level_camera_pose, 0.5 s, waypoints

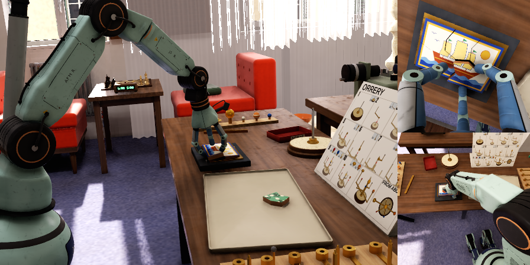R 18 431 1440, 19 97 17, -1 17 -99, 56, tips 0 -42 147, 29 15 148, -30 14 149. Base. Camera 1243, -2 25 97, 100 6 0
R504608610519597517499517401056t500500500i500500500m500500500 B500500500

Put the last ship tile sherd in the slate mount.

R504604610519597517499518402041t500499500i492498498m508498499
